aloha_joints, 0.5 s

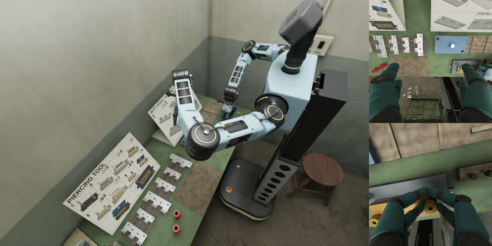R joints 74 38 -116 120 -121 66 12, 306 -110 68, -1 1 -100, -18 -98 -1, 0, tips 19 -10 127, 19 3 125, -19 18 131, -19 -18 131. L joints 112 61 -100 115 -76 94 -37, 424 236 362, 0 0 -100, 0 -100 0, 112, tips 19 66 131, 19 -66 131, -19 -66 131, -19 66 131. Torso joints 791. Base. Camera 84 742 1002, 37 -54 -75, -87 -49 -8
[1.960, 1.062, -1.744, 1.999, -1.332, 1.646, -0.641, 1.00, 0.019, 0.066, 0.131, 0.019, -0.066, 0.131, -0.019, -0.066, 0.131, -0.019, 0.066, 0.131, 1.287, 0.669, -2.032, 2.096, -2.117, 1.158, 0.207, 0.00, 0.019, -0.010, 0.127, 0.019, 0.003, 0.125, -0.019, 0.018, 0.131, -0.019, -0.018, 0.131, 0.791, 0.000, 0.000, 0.000]

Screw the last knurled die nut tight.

[1.959, 1.061, -1.744, 1.997, -1.333, 1.645, -0.642, 1.00, 0.019, 0.066, 0.131, 0.019, -0.066, 0.131, -0.019, -0.066, 0.131, -0.019, 0.066, 0.131, 1.274, 0.670, -2.017, 2.094, -2.120, 1.175, 0.232, 0.31, 0.019, -0.025, 0.131, 0.019, 0.025, 0.131, -0.019, 0.023, 0.131, -0.019, -0.023, 0.132, 0.791, 0.000, 0.000, 0.000]
